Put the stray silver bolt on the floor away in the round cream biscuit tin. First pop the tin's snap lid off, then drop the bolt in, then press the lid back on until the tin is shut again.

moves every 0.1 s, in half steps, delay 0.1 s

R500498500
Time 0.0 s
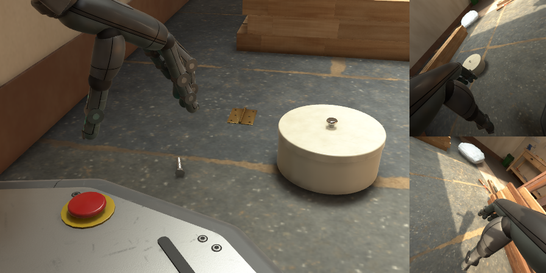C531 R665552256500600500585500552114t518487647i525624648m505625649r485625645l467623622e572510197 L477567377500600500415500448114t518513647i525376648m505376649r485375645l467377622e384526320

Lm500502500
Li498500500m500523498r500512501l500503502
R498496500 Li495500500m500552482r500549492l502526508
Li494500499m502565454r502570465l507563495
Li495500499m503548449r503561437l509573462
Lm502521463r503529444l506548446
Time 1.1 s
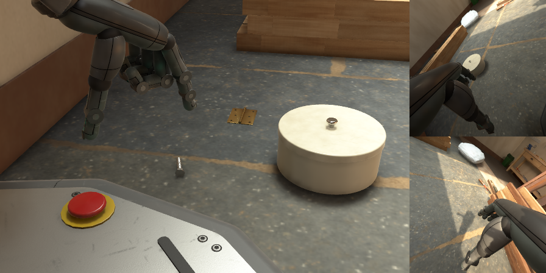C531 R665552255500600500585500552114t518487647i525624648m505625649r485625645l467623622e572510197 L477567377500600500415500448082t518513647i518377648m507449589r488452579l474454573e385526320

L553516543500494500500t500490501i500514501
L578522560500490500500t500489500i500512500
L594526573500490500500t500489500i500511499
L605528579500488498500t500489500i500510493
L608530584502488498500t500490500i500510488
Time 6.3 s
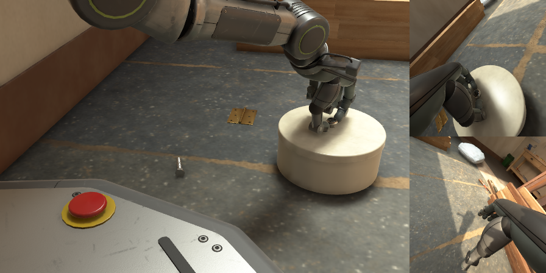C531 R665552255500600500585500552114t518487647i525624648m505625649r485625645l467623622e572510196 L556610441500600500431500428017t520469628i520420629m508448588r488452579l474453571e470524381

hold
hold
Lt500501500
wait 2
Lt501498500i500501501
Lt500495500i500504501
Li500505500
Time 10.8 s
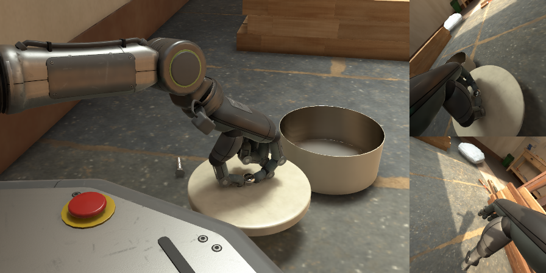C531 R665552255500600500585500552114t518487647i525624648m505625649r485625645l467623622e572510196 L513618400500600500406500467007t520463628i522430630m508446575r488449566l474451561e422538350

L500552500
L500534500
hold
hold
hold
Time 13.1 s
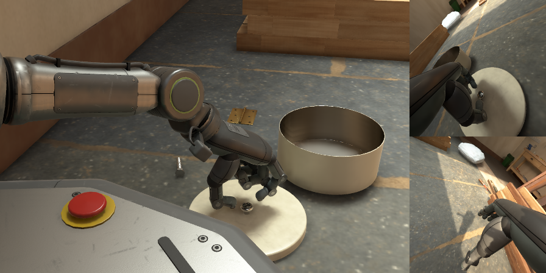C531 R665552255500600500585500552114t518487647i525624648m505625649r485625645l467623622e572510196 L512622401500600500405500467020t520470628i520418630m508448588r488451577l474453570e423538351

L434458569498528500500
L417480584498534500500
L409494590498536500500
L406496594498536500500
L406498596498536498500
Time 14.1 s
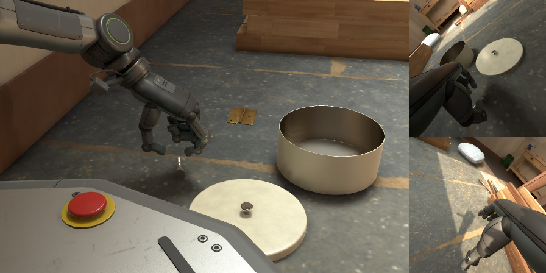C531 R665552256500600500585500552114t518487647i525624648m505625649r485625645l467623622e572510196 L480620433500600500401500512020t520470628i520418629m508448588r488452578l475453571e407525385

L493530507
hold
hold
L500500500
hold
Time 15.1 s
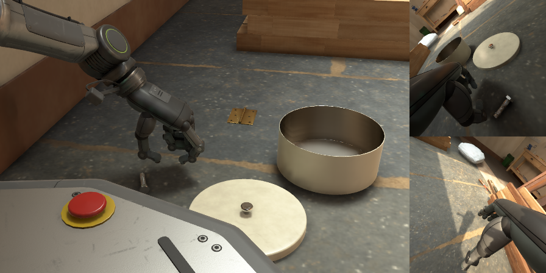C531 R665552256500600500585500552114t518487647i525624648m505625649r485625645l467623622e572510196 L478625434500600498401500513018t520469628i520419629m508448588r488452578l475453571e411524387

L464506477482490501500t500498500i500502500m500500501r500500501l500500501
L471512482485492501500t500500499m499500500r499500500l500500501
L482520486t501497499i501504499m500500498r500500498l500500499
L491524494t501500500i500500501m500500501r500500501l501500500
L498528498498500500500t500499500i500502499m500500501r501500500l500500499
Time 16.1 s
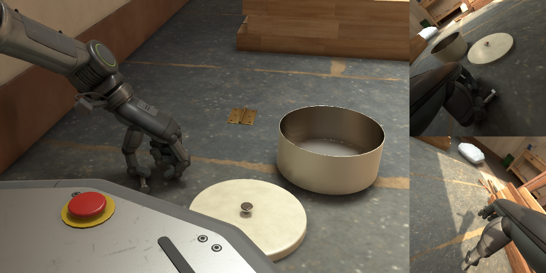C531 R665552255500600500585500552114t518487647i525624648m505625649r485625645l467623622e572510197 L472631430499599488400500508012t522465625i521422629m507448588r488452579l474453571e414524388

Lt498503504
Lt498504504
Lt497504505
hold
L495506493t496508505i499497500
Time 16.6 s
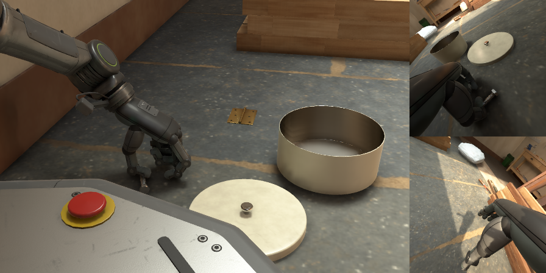C531 R665552255500600500585500552114t518487647i525624648m505625649r485625645l467623622e572510197 L472631430498599488400499508012t522465626i521422629m507448588r488452579l474453571e414524388

L492492490t496509506
L485484485499506496500t496509505
L472486478498514498500t497509504
L468492474496520497500
L472496474496520497500t501500500
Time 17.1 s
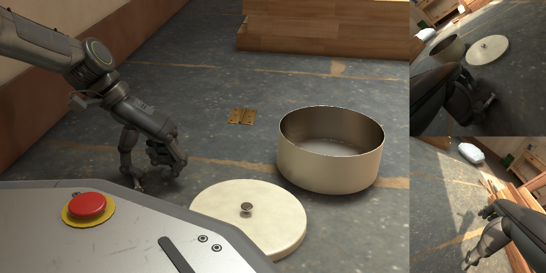C531 R665552256500600500585500552114t518487647i525624648m505625649r485625645l467623622e572510196 L470629427498599488401500512023t518474631i520419630m507448588r488452579l474453571e410524387

L479498480496516497500t502497498
L488500488498510498500t503495498
Lt502496498
L498498498
hold
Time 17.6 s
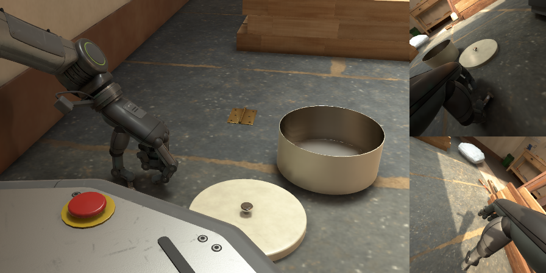C531 R665552256500600500585500552114t518487647i525624648m505625649r485625645l467623622e572510196 L466629424498599486402501521018t520470629i520419630m507448588r488452579l474453571e408524387

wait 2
L494484499498500502500
L488470498495502503500
L474472495491502504500
L465486491489504504500
L469496492491502504500
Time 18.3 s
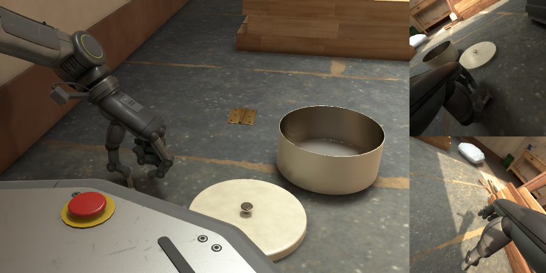C531 R665552256500600500585500552114t518487647i525624648m505625649r485625645l467623622e572510196 L464625423496599483402500522018t520470629i520419630m507448588r488452579l474453571e405523387

L483500495493502503500
hold
hold
hold
L498508500507498497500i500501500
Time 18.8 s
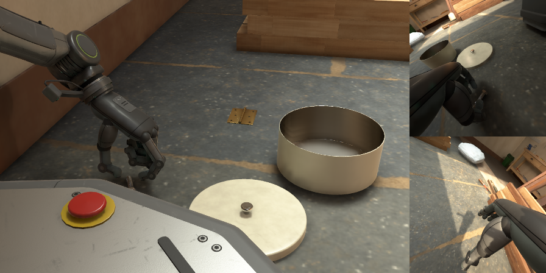C531 R665552256500600500585500552114t518487647i525624648m505625649r485625645l467623622e572510196 L461625422495598480403499523018t520470629i520419630m507448588r488452579l474453571e405522388

L498518500511496496500t500501499
L496526497511496496500t500498499i500504499m500500499r500500498l501500499
L498526500509498498500t500500499i500501500m500500501r500500499l501500500
L498526500t500497499i500503499m500500499
L500526500t500499500i500499500m500500501r500500501l500500501
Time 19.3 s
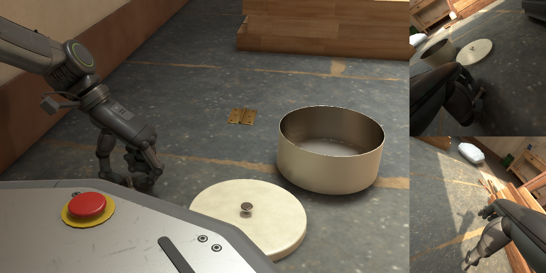C531 R665552256500600500585500552114t518487647i525624648m505625649r485625645l467623622e572510196 L460630422497599486402500521016t520469627i520421629m507449588r488452578l475453570e405524386

L500518500
Lt500501501
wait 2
Lt500499501i500501501
Lt500496501i500504501
hold
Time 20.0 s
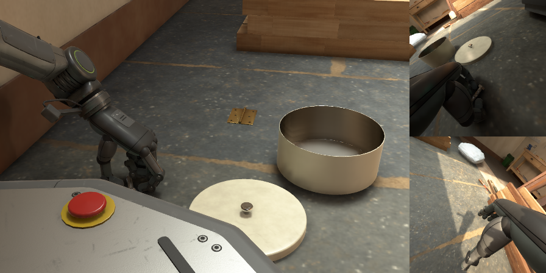C531 R665552256500600500585500552114t518487647i525624648m505625649r485625645l467623622e572510196 L460632422497599486402500521015t520467628i521421630m507448588r488452579l475453571e408524386

Li500505500
Lt500498500i500505500
Li500505500
Lt500498500i500505500
Lt500498500i500505500
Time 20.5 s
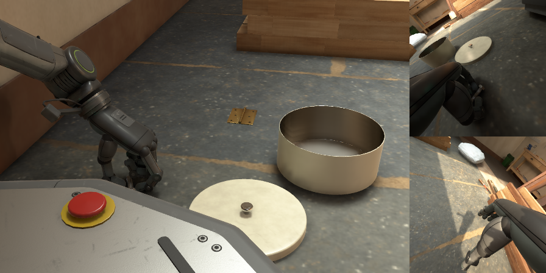C531 R665552256500600500585500552114t518487647i525624648m505625649r485625645l467623622e572510197 L460632422497599486402500521008t520463628i521426630m507449588r488452579l475453571e408524386

Lt500497500i501505500
Lt500497500i501505500
Lt500497500i501505500
Lt500497500i500505500
Lt500501500i500501500
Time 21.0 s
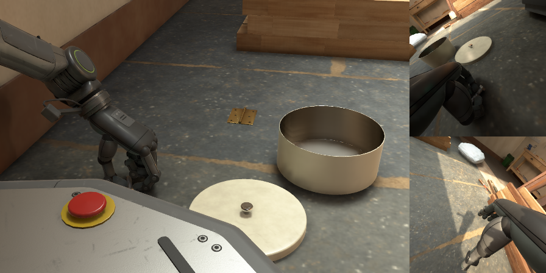C531 R665552256500600500585500552114t518487647i525624648m505625649r485625645l467623622e572510196 L460632422497599486402500521002t520460628i522432630m507449588r488452579l475453571e408524386

Lt500499499i500502498m500500499r500500499l500500499
Lt501496498i501504497m500500496r500500496l500500497
Lt501495498i501505497l501500497
L500498498m500500496r500500496l501499497
L502488500t501495499i501504499m500500496r500500497l501499497
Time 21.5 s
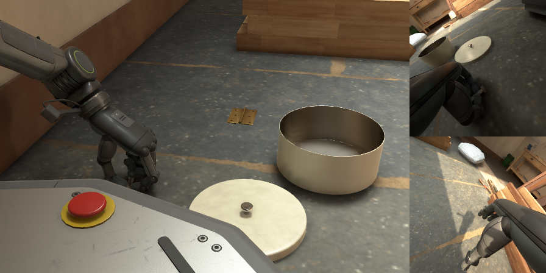C531 R665552256500600500585500552114t518487647i525624648m505625649r485625645l467623622e572510196 L460633422497599486402500521000t521459627i522434628m507448584r488452575l475453568e408524386

L504478501m500500496r500500497l501499497
L516466503502494498500t500495498i500504499m500500496r500500497l500499497
L533458506502488498500t500495498i500505498m500500496r500499497l500500497
L561446512504478501500t501494498m500500496r500499497l500500497
L584436516504470501500i501505498m500500497r500499497l500499497
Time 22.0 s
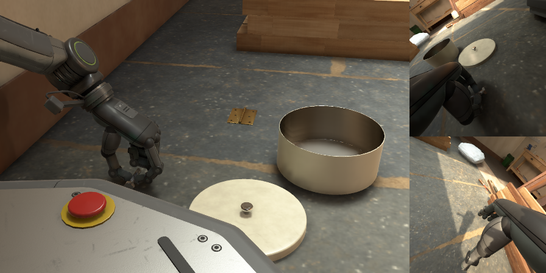C531 R665552256500600500585500552114t518487647i525624648m505625649r485625645l467623622e572510196 L464627423498599487402500517000t520457627i522435629m508448579r488452571l475452564e404524385

L602426518506464501500m500499497r500499497
L612422520506462499500i501506498
L616418520506462499500
L618420521506460499500m500499499r499498499l500499499
L622426522506460499500
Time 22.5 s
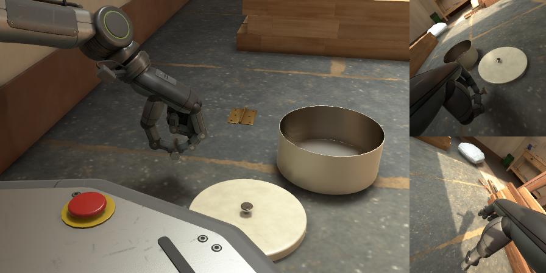C531 R665552256500600500585500552114t518487647i525624648m505625649r485625645l467623622e572510196 L485612427499599490400498492000t520457628i522436630m508447575r489451568l474451561e403525382

L626436522506458501500
L630452523506458501500
L636464524506458501500
L638478525506460499500
L640488525508460500500
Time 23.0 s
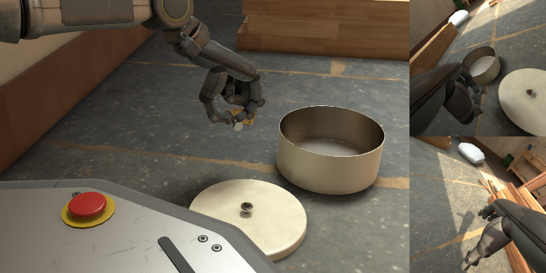C531 R665552256500600500585500552114t518487647i525624648m505625649r485625645l467623622e572510196 L512602433500600493407498463000t520457628i522436630m508447574r488449567l474450560e417529381

L640494525508460502500
L642496525508460502500
L640498525508460502500
L636500522508462502500
L615510518506468501500
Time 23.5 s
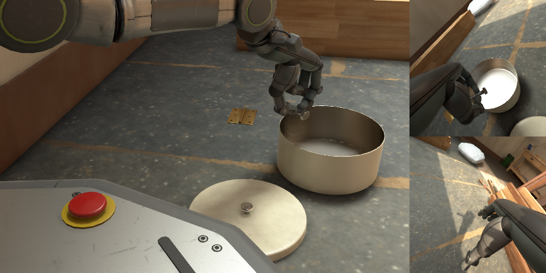C531 R665552256500600500585500552114t518487647i525624648m505625649r485625645l467623622e572510196 L541601439501600498422499438000t520457628i522436630m508447574r488449567l474450560e446530380

L589518513506476501500
L552520506504484501500
hold
hold
hold
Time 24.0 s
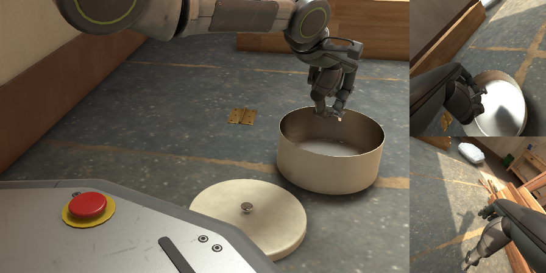C531 R665552256500600500585500552114t518487647i525624648m505625649r485625645l467623622e572510196 L556604441501600500431501427000t520457628i522436630m508447574r488449567l474450560e467525380

hold
hold
hold
L500518500
L500540500
L500564500500502502500
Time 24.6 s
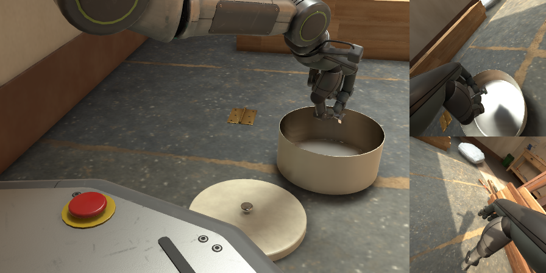C531 R665552255500600500585500552114t518487647i525624648m505625649r485625645l467623622e572510196 L556605441501600501431501427000t520457628i522436630m508447574r488449567l474450560e467525380

L500574502
L498574500
L498564500
L498552498
L498532498
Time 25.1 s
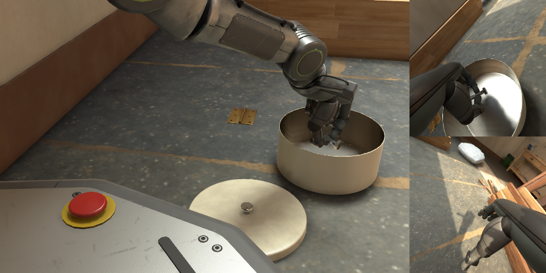C531 R665552256500600500585500552114t518487647i525624648m505625649r485625645l467623622e572510196 L556621441500600500431500428000t520457628i522436630m508447574r488449567l474450560e480519384

hold
hold
hold
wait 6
L500494498t501497499i501503499
L500492498t500499500i500501500
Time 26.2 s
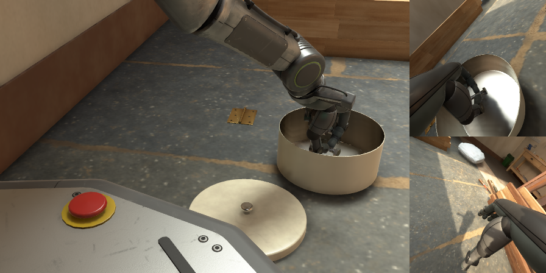C531 R665552255500600500585500552114t518487647i525624648m505625649r485625645l467623622e572510196 L556623441500600501431500428000t520457628i522436630m508447574r488449567l474450560e483517384

L498490500t500501500i500499500
L498490500
L498490500t500501499i500499499
L498488500t500503500i499495500m500501504r500501502l501502502
L498474500t500507500i499491500m500501507r501504504l500501504
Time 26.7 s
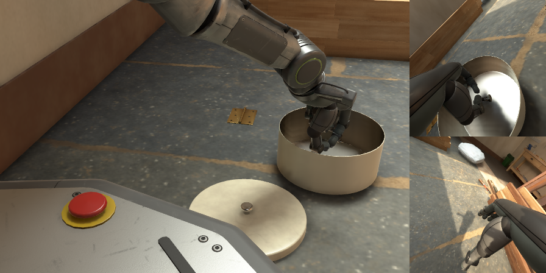C531 R665552255500600500585500552114t518487647i525624648m505625649r485625645l467623622e572510196 L556622441500600501431500428000t520458628i522434630m508447574r488449567l474450560e480518384

L500456500t500509501i499489500m500501507r500502507l501502507
L498436498t500511501i499489499m500500505r500501505l501502506
L495422495t500509500i499491499m500500507r500500503l500500504
L488418489498502500500i499494500r500500502l500500502
L469428472498508500500t500501499m500500505r500500502l500500502
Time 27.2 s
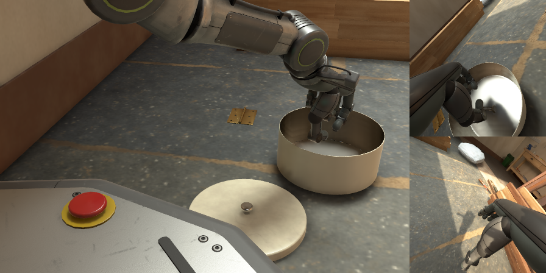C531 R665552256500600500585500552114t518487647i525624648m505625649r485625645l467623622e572510196 L556613441500600501431500428019t520471628i521420629m508448583r488452574l474453568e471523381

L448442451498516500500t500499500r500500502
L426462429498524500500r500500503
L411480413498528500500l501501501
L401492403498530500500r500500502
L397498401498532500500
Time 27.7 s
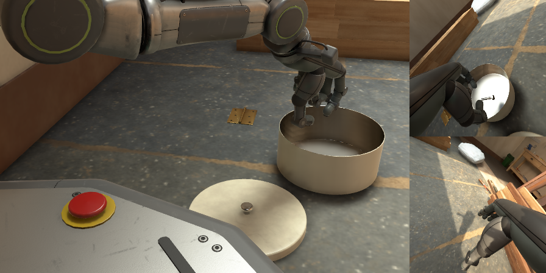C531 R665552255500600500585500552114t518487647i525624648m505625649r485625645l467623622e572510196 L545601430500600501423500436021t520471628i520417630m508448588r488452577l474453570e452532372

L397500399498532500500
L397502399498532500500
L397508399498532502500
L399520401498534502500
L416548417496528501500
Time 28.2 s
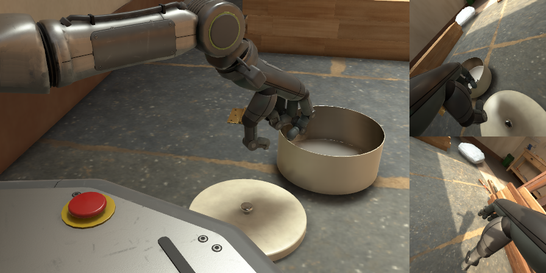C531 R665552255500600500585500552114t518487647i525624648m505625649r485625645l467623622e572510196 L522602407500600501410500457021t520471628i520417630m508448588r488452578l475454571e424538353

L438580439496518499500
L462594464
L479586482
L491560492
L498532498
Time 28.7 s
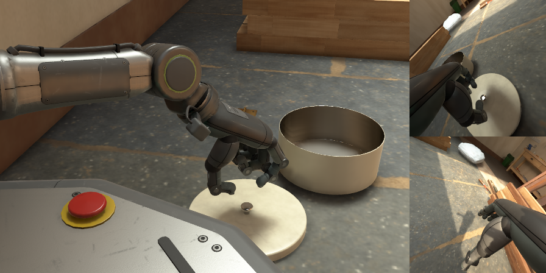C531 R665552255500600500585500552114t518487647i525624648m505625649r485625645l467623622e572510196 L512617397500600499406500467021t520471628i520417630m508448588r488452578l475454571e420538347

L500514500
hold
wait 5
L500500502
hold
hold
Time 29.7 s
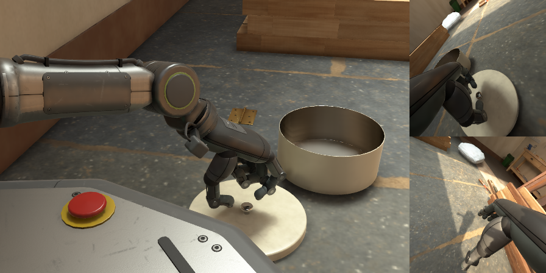C531 R665552256500600500585500552114t518487647i525624648m505625649r485625645l467623622e572510196 L512620397500600499406500466021t520471628i520417630m508448588r488452578l475454571e420538347

hold
L504512509502502500500t500498500i500502500
L509522516i500502499
L511530518t500499500i500501500
L508530514t500499500i500501500
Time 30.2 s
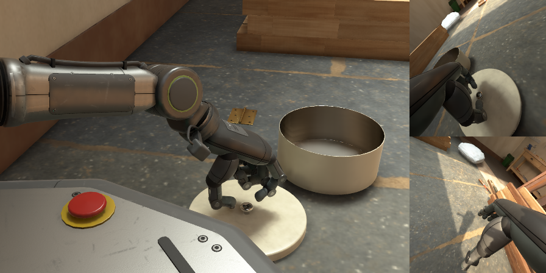C531 R665552255500600500585500552114t518487647i525624648m505625649r485625645l467623622e572510196 L512622399500600500406500467019t520470628i520419629m508448588r488452578l475454571e422538349

L505528507t500497499i500503499m500500498r500500499l500500499
L503524505t500501500i500501500m500501500r500500501l500500501
L500516502t500500501
Lt500501501m500500501l500500501
hold
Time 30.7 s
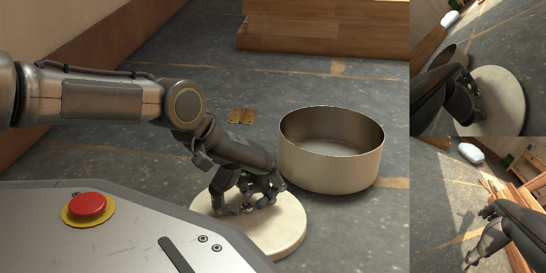C531 R665552255500600500585500552114t518487647i525624648m505625649r485625645l467623622e572510196 L513628401500600500406500467017t520469628i520420629m508448588r488452579l475454571e425538352

hold
Lt500498500i500501501
Lt500495500i500504501
hold
Li500505500
Lt500502500i501505500
Lt500503499i501505500
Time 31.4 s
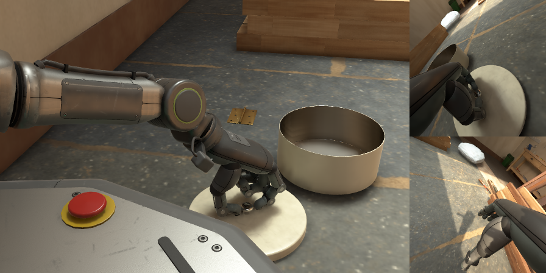C531 R665552255500600500585500552114t518487647i525624648m505625649r485625645l467623622e572510196 L513628401500600500406500467011t520465629i521425630m508448588r488452579l475454571e425538352

Li501505500
Li500505500
Li500505500
Li499500500
Lt500497499i500502499m500500499r500500498l500500499
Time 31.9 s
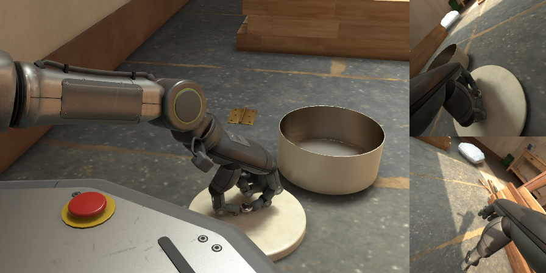C531 R665552255500600500585500552114t518487647i525624648m505625649r485625645l467623622e572510196 L513628401500600500406500467011t520468628i522431629m508448588r488452579l475454571e425538352

Lt501494498i501504497m500500496r500500496l501500497
Lt501492498i501506497
Lm500500496r500500496l501499497
L502496500i501506498m500500496r500500496l501499497
L502486500t500498499i501504499m500500496l501499497
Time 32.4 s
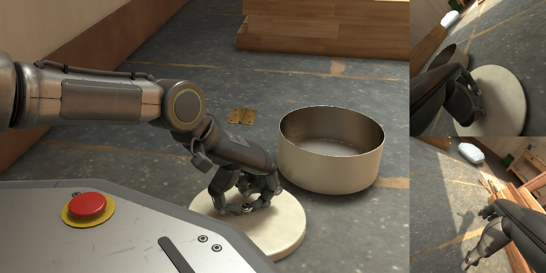C531 R665552256500600500585500552114t518487647i525624648m505625649r485625645l467623622e572510196 L513628400500600500406500467007t521464627i522431629m508448584r489452574l475453568e425538352

L502472500t500499499i501503499m500500496r500500497l500500497
L500446500m500500496r500499497l500500497
L500424500m500499497l500499498
L500396500i500504498l500499498
L507382505500498500500t500498499i501505498m500499499r499499498
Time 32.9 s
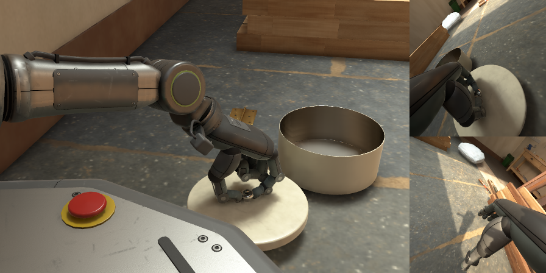C531 R665552255500600500585500552114t518487647i525624648m505625649r485625645l467623622e572510196 L513616400500600500406500467007t521464628i522430629m508447577r489452570l475452563e421538350

L527392528500492500500t500497499i501506498m500499498l500499498
L553418551500482500500t500496498i501507497r499499498
L579450574498474500500t500495498m500500498r500498499
L593474587498470500500t500494497i501508496r500498499l500499499
L598490594500468500500r500498499
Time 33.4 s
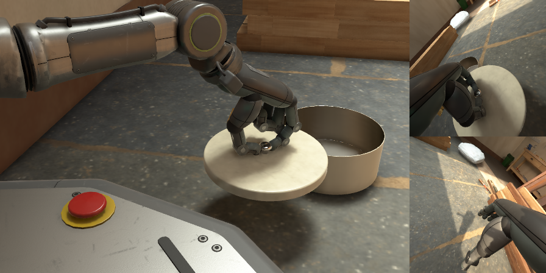C531 R665552255500600500585500552114t518487647i525624648m505625649r485625645l467623622e572510196 L522601409500600500409500458007t521464628i522431630m508446575r488450567l474451561e424537355

L600494595502468498500
L602496595502468498500
L602496595502468498500
L600496595502468498500
L593498589502470500500
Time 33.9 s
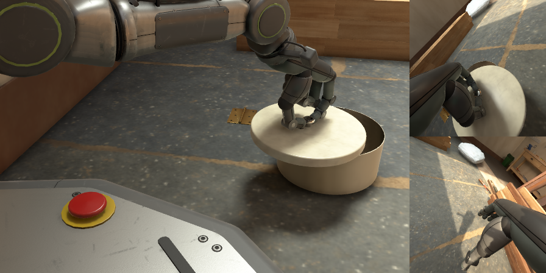C531 R665552256500600500585500552114t518487647i525624648m505625649r485625645l467623622e572510196 L543601429500600499422500438007t521463628i522431630m508447575r488449567l474450561e447533371

L572510569502476500500
L550522546502484498500
L526522523502492498500
hold
hold
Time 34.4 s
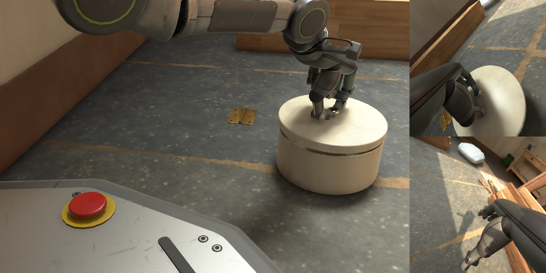C531 R665552256500600500585500552114t518487647i525624648m505625649r485625645l467623622e572510196 L556604441500600499431500428007t521463628i522431630m508447575r488449567l474450561e467525381

hold
hold
hold
L500500502
L500506502
L500510502
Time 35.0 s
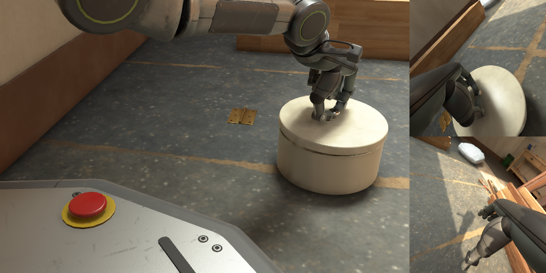C531 R665552255500600500585500552114t518487647i525624648m505625649r485625645l467623622e572510196 L556605441500600500431500428007t521463628i522431630m508447575r488449567l474450561e467525381

L500512502
L500510502
L500510502
L500512502
L500512500
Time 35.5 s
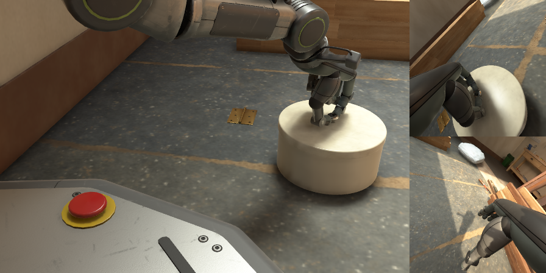C531 R665552256500600500585500552114t518487647i525624648m505625649r485625645l467623622e572510196 L556608441500600500431500428007t521463628i522431630m508447575r488449567l474450561e468525381

L500512500
L500512500
L500512500
L500512500
L498516500
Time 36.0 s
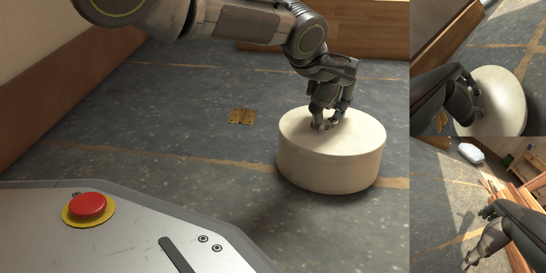C531 R665552255500600500585500552114t518487647i525624648m505625649r485625645l467623622e572510196 L556610442501600500431501428007t521463628i522431629m508447575r488449567l474450561e470524381

L500498500
hold
hold
hold
hold
hold
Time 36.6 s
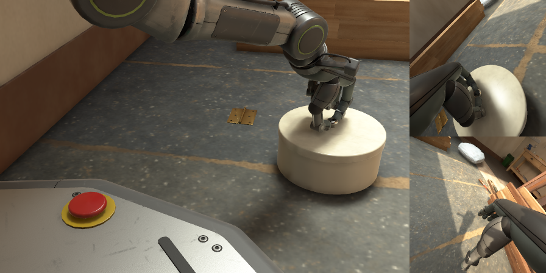C531 R665552255500600500585500552114t518487647i525624648m505625649r485625645l467623622e572510196 L556610442501600500431501428007t521463628i522431629m508447575r488449567l474450561e470524381

Lt499496498i501505497
Lt500499499i500502499
Lt500501500i500499500
hold
Lt500501500i500499500
Lt500501500i500499500
Lt500503500i500497500
Lt500507500i499490500m500501504r500502503l501502502
Lt499510499i498484500m500502508r500503504l500501503
Lt499509501i498487500m500502509r500502508l501503507
Lt499504500i498491500m500500507r500500505l500501504
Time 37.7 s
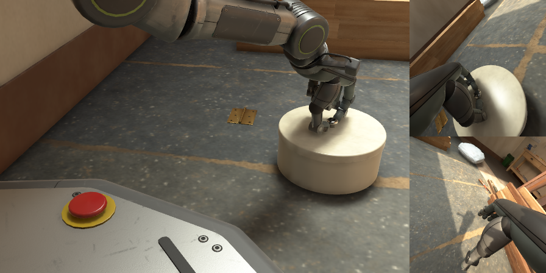C531 R665552255500600500585500552114t518487647i525624648m505625649r485625645l467623622e572510196 L556610442500600500431500428019t520472628i521421629m508448579r488451569l474451562e470524381

Lt500499501i499495501m500499506r500500503
L498496500t500499500i500498501r500501505l501501504
L498478500t500497499i500504499m500500501r500501503l501501503
L496456497t500494498i501508498m500500496r500500499l501500500
L494426491t500493498i501509497l501499497
